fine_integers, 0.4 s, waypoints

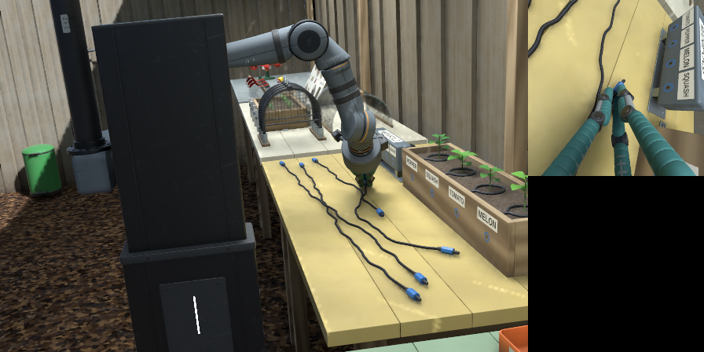R 369 -477 19, 69 -21 -70, 67 -20 72, 11. Base. Camera -1218 -93 526, 96 -6 -28, -9 -99 -9
36925,-47655,1937,19461,14520,6117,1073,0,0,0

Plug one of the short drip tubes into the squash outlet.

37295,-47750,6774,21151,13572,4770,0,-12,-13,1
